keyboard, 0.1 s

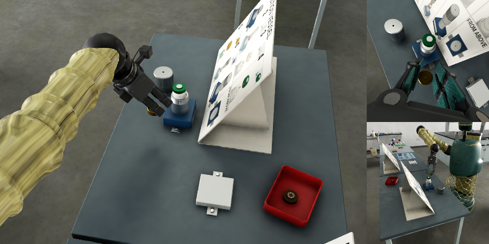R -68 674 726, 40 86 32, 63 0 -78, 34. Base. Camera 794, 0 72 70, 100 0 0

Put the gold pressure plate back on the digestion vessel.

> d11 r10 w14 x11
